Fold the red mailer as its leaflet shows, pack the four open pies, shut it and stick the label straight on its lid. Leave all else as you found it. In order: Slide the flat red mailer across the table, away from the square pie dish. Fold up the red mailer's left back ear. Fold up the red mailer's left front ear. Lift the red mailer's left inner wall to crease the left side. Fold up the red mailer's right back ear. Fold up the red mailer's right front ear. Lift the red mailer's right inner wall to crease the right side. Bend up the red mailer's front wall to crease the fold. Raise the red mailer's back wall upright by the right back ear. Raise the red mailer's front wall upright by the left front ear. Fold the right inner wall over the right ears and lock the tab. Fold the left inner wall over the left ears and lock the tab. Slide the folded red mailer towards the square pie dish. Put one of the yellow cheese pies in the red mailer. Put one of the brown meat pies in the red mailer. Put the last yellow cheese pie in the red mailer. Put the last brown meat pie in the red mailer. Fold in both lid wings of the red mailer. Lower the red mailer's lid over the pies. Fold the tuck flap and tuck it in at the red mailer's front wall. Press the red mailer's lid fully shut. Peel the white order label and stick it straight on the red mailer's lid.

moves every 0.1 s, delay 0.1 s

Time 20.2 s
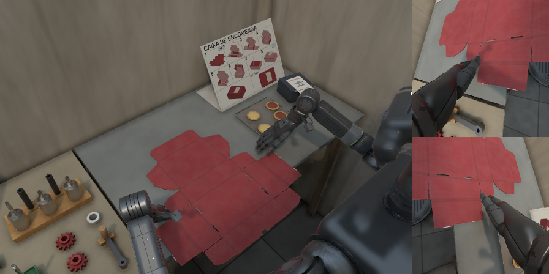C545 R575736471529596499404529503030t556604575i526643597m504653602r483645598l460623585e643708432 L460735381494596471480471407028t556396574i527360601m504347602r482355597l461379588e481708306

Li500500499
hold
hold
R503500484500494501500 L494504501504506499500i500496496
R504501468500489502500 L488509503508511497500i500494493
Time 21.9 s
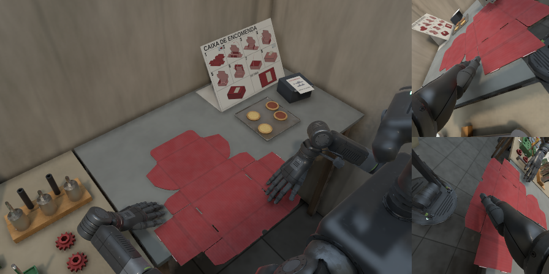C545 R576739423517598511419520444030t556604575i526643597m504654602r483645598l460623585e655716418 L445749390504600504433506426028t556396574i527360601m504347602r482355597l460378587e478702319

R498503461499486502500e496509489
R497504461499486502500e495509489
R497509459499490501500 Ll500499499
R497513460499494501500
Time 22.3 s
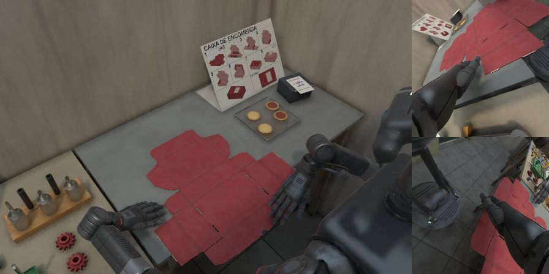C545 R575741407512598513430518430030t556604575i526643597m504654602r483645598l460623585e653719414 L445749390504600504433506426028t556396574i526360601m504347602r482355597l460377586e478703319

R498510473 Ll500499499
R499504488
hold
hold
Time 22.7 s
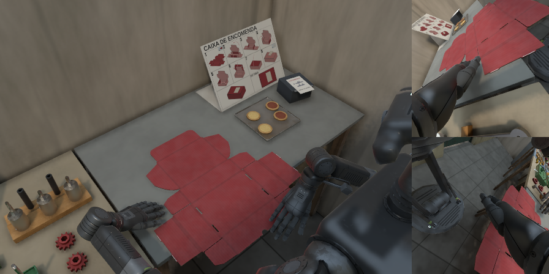C545 R574744400511599513432517429030t556604575i526643597m504654602r483645598l460623585e653721410 L445749390504600504433506426028t556396574i526360601m504347602r482355597l460377585e478703319

hold
hold
hold
R501500501
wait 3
R500510500 L501503500
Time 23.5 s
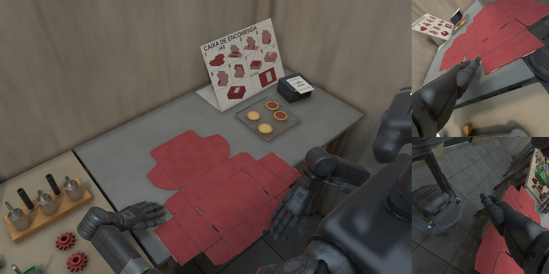C545 R574744400512599512432517429030t556604575i526643597m504654602r483645598l460623585e653721410 L445749390504600504433505426028t556396574i526360601m504347602r482355597l460377585e478703319

R500520500 L502507501
R500523499 L502510501
R500518499 L502508501
R500515500 L501505501
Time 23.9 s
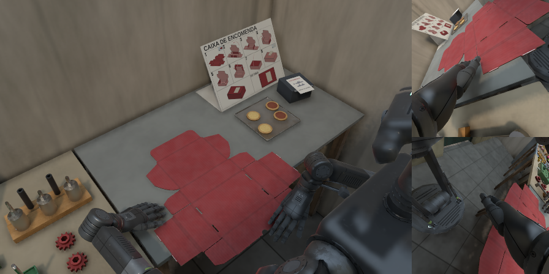C545 R574751400512599512432517429030t556604575i526643597m504654602r483645598l460623585e656721408 L445751390504600504433505426028t556396574i526360601m504347602r482355597l460377585e478703319

R501514500
R501514500l499500500
R501513500l499499501 L502499501
R501508500l499500500 L508499506
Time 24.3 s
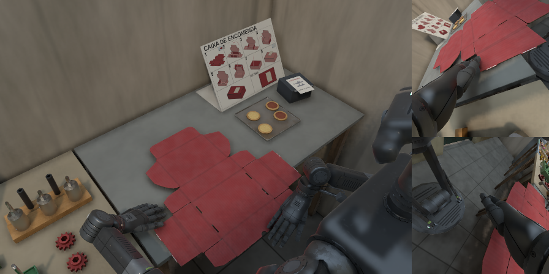C545 R574757400511599512431517429030t556604575i526643597m504654602r483645598l460624585e657722407 L445753391504600504433505426028t556396574i526360601m504347602r482355597l460377585e479703320

L514499511
L518499514
R500498500l501499501 L517499513
R500490500l501499500e496501500 L512499508
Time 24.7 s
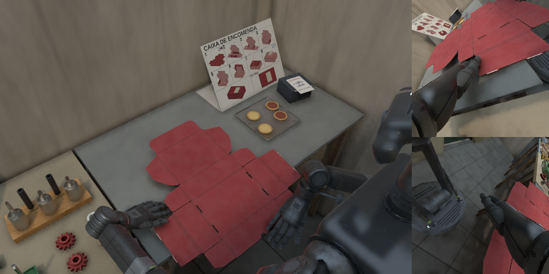C545 R574758400511599512432517429030t556604575i526643597m504654602r483645598l459624584e657721406 L450753395503600504433505426028t556396574i526360601m504347602r482355597l460377585e481706321

R500481500l501499500e494501502
R500475500
R500473501 L500499500
R498472504l500500501
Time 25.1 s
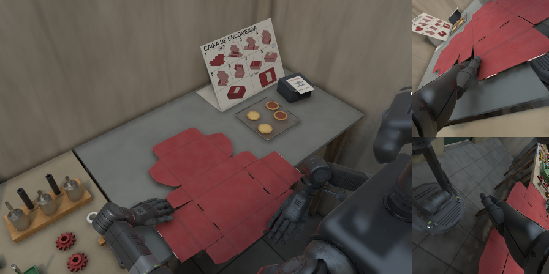C545 R574751400511599512432517429030t556604575i526643597m504654602r483645598l460623584e655721408 L452753396503600504433505426028t556396574i526359601m504347602r482355597l460377585e481706321

R494473509
R485479520500501499500
R476487531501503499500 Lm501499499
R472493537501506498500e467498517
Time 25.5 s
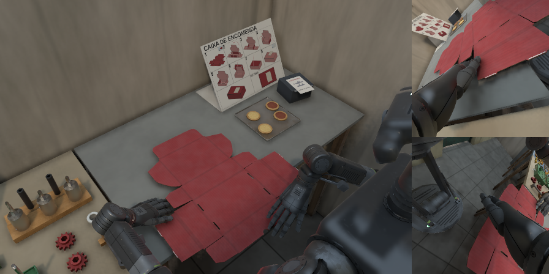C545 R570742406512599512431517430030t556604575i526643597m505654602r483645598l460623585e646721415 L452753396503600504433505426028t556396574i526359601m504347602r482355597l460377585e481706321

R472495537502507498500e468498514
R472495536502508498500 Lm500499499
R473495535502508498500
R473495535502509498500
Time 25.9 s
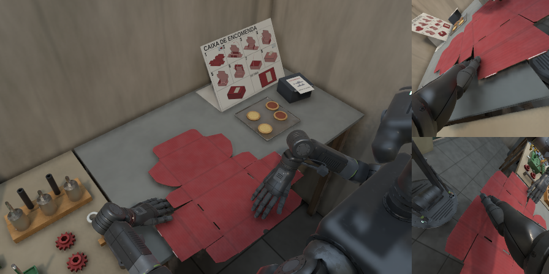C545 R559740420516598513425521437030t556604575i526643597m504654602r483645598l460623585e634719421 L452753396503600504433505426028t556396574i526359601m505346602r482355597l460377585e481706321

R473496534502508498500
R473498534502508498500
R475502531502507499500
R483510523 Lm499500500
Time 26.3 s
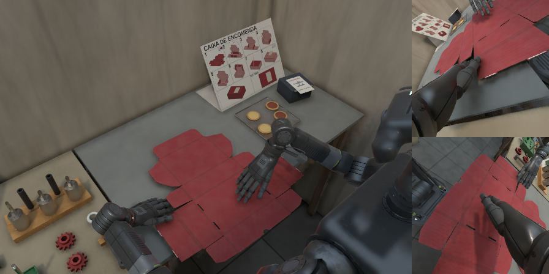C545 R548739434521597513419525446030t556604575i526643597m504654602r483645598l460623585e623715426 L452753396504600504433505426029t556396574i526359601m505346601r482355597l460377585e481706321

R492518513
R503520507501500500500
R509517506
R509511504
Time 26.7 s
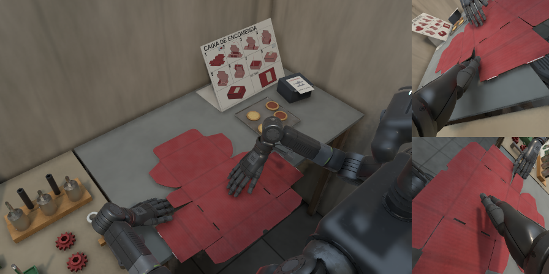C545 R545745439521597513418525448031t556604575i526643597m505656598r483645598l460623585e623715426 L452753396504600504433505426028t556396574i526359600m504347602r482355597l460377585e481706321

Rm499496505
Lm501499499
Ri501500500m499494508
Rm499491511 Lm501499498
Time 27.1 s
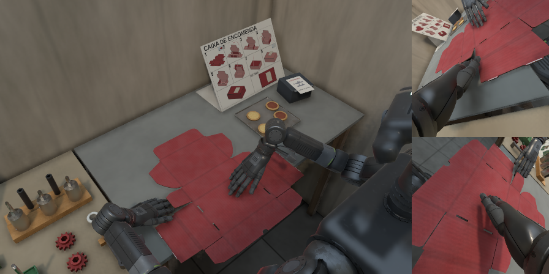C545 R546747440519597512418523448033t556604575i526644597m505659594r483646597l460623585e624716426 L452753396504600504433505426028t556396574i526359600m504346602r482355597l460377585e481706321

Rm499490512
Rm499491511
Rm499489513 L502499501
Rm498488513 Lm501500499
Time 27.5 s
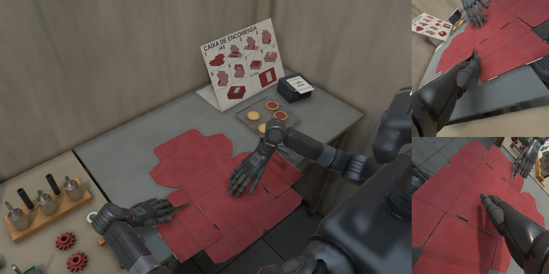C545 R546747440519597512418522448033t556604575i527644596m505658595r483645597l460623585e624716426 L452753396504600504433506426028t556396574i526359600m504347602r482355597l460377585e481706321

Rm498489512r499499500
Rm498489513r499499501 L501498501m501500500
R504504501m499487515
Rm499486515r501500500
Rr501500500 L504495503m499500500
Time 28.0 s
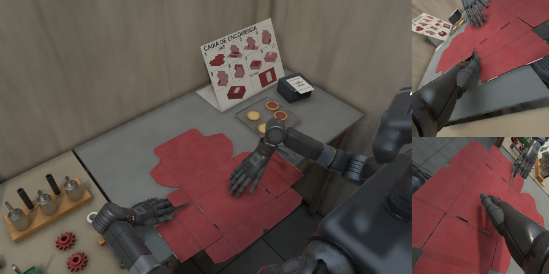C545 R546747440518598512418522448032t556604575i527644596m504657597r482645598l460623585e624716426 L452753396504600504433505426028t556396574i526359600m505348603r482355597l460377585e481706321

Rm499486515 L509487509
Rm499485515 L514479514
L516475515
Rm499485515 L518476514m500499499
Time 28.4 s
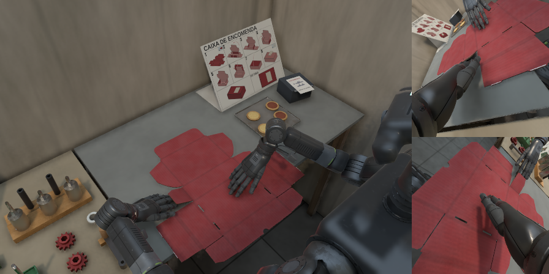C545 R545746440518598512417521448031t556604575i527644596m504656599r483645597l460623585e624716426 L456747400504600504433506426027t556396574i526359600m504349603r482355597l460377585e482706322

Rm499484515 L521480515
Rm500484516 L524486517i500500499
L526492519m501498498
Rm500484515 L526500519i500500499m501497498
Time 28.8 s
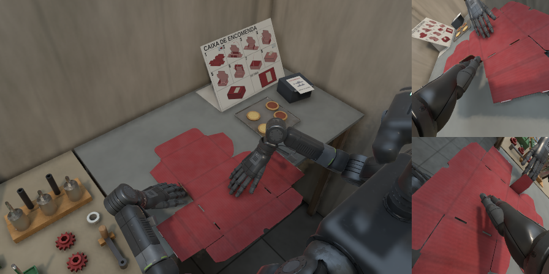C545 R545746440517598512417521448030t556604575i527644596m504654601r483645597l460623585e625716426 L464741406503600504433505426027t556396574i526360601m504349604r482355597l460377585e483707325

L526507519i500496495
Rm500484515 L524514517m500496496
L520519515
L515523511i501496495m500497496
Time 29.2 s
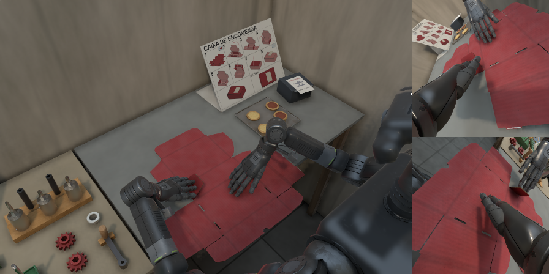C545 R545746440517598512417521448030t556604575i527644596m504653602r483645597l460623585e625716426 L473744413504600504433505426028t556396574i526360601m504345601r482355597l460377585e488710329

L511525508m500499498
L506521504
L503510502
L501495499i500498497m501500500
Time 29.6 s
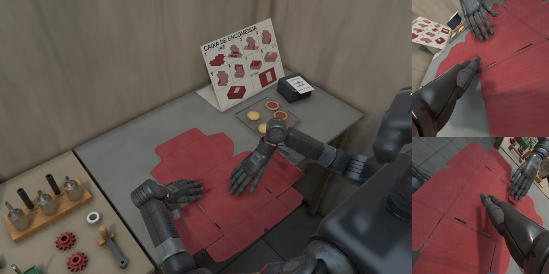C545 R545746440517598512417521448030t556604575i527644596m504653602r483645597l460623585e625716426 L477752416504600505433507426030t556396574i527358599m504344599r482355597l460377585e490712330

L499479498i500498497m500501500
L495464497i500500499
L490457494i500500499m500499498
L486457489i500501500m500498497
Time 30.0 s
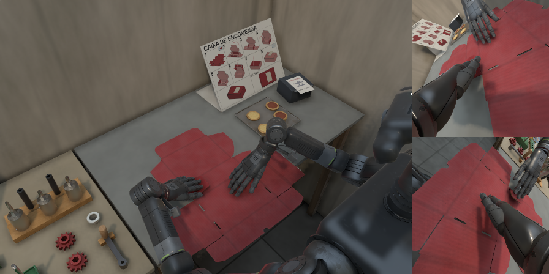C545 R545746440517598512417521448030t556604575i527644596m504653602r483645597l460623585e625716426 L476743415504600505433506426028t556396574i526360601m504347603r482355597l460377585e487709329

Rm500485514 L480457484i501496495m500499498
L482466486
L489481492m500498497
Lm500497497
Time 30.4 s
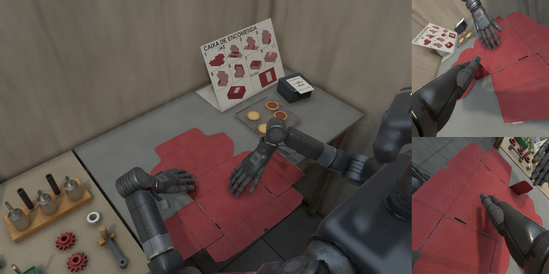C545 R545746440517598512417521448030t556604575i527644596m504653602r483645597l460623585e625716426 L469729410504600505433506426027t556396574i527359601m504349605r482355597l460377585e482705327

hold
Li499500500m500497496
Lm500498497
Lm500500499
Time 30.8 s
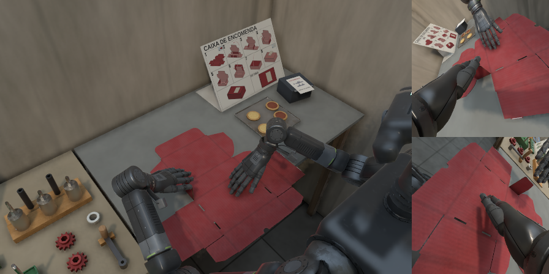C545 R545746440517598512417521448030t556604575i527644596m504653602r483645597l460623585e625716426 L469728409504600504433506426028t556396574i526360601m504346602r482355597l460377585e482705328

Li500500499m500501501
L500500501
hold
L501500500
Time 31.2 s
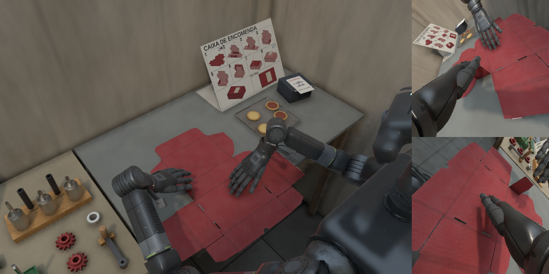C545 R545746440517598512417521448030t556604575i527644596m504653602r483645597l460623585e625716426 L469728409504600504433506426027t556396574i526362604m504347602r482355597l460377585e482705328

L501500500i501494493
hold
L501500497
L504501478
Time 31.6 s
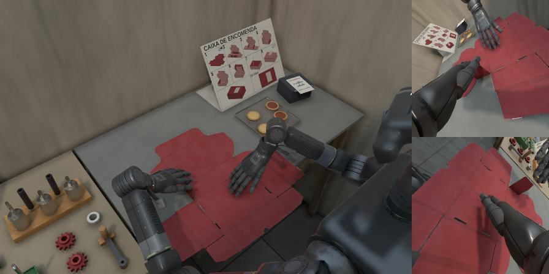C545 R545746440517598512417521448030t556604575i527644596m504653602r483645597l460623585e625716426 L469729409504600504433506426028t556396574i526360601m504347602r482355597l460377585e482705327

L507503458
L509503444e506517448
L509504442e508514447
L509506443e510510446
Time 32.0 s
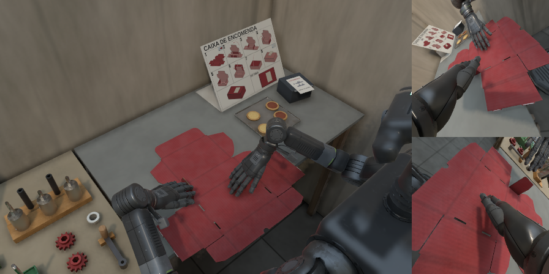C545 R545746440517598512417521448030t556604575i527644596m504653602r483645597l460623585e625716426 L471730390503600505433506426028t556396574i526359601m504347602r482355597l460377585e484710309

Rm500486513 L509510445499501500500e511506446
L510517447499503500500e514505448
L510524449499505500500
L510528451499506500500
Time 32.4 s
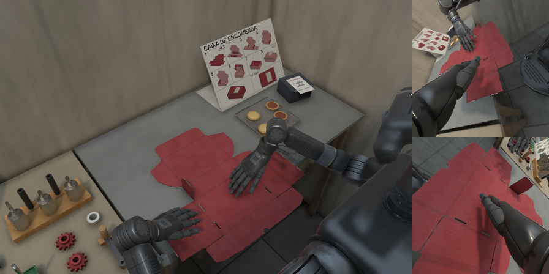C545 R545746440517598512417521448030t556604575i527644596m504653602r483645597l460623585e625716426 L475737369503600504431505428028t556396574i526359601m504347602r482355597l460377585e489713288

L509528453499506500500
L510530454499505499500
L511530459500504499500
L515534469500503500500
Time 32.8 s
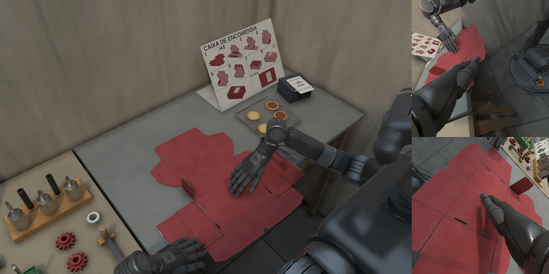C545 R545746440517598512417521448030t556604575i527644596m504653602r483645597l460623585e625716426 L479748350504600504426506433028t556396574i526359601m504347602r482355597l460377585e497712272

Rm501486513 L518535483
L522527498e520510496
L524514509
L519494512
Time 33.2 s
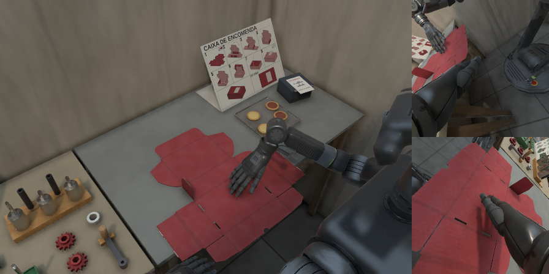C545 R545746440517598512417521448030t556604575i527644596m504653602r483645597l460623585e625716426 L486759347504600504425506434028t556396574i526359600m504347602r482355597l460377585e505715268

L514479510
L511470509
L512468510m500499499
Rm502487513 L515470513m500499498
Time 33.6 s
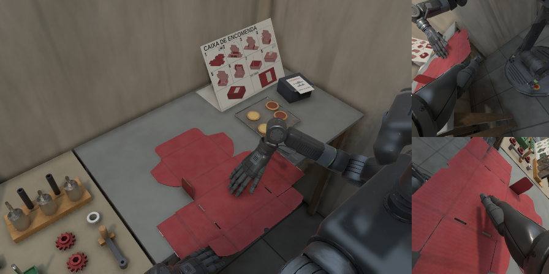C545 R545746440517598512417521448030t556604575i527644596m504653602r483645597l460623585e625716426 L492749350503600504425505434028t556396574i526359600m504348603r482355597l460377585e504714269

Rm502487512 L519473515
L523480518m500498498
L526487520m500498498e502509516
L528495521
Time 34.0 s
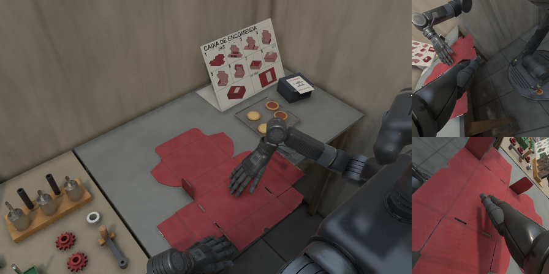C545 R545746440517598512417521448030t556604575i527644596m504653602r483645597l460623585e625716426 L500741357503600504425505434028t556396574i526359600m504348603r482355597l460377585e502716273

L528502522m500498497
L526511520
L523518518m500498497
L518525514
